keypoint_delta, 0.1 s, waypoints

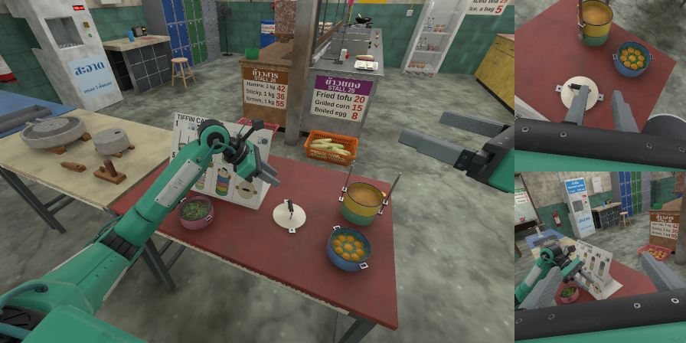R 265 161 303, -53 7 84, 85 2 53, 110. L 47 409 475, 73 68 6, 8 1 -100, 32. Base. Camera 644, 0 63 78, 100 0 0

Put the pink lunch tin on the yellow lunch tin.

R500500500500500500500500500 L471508499500499501499499500
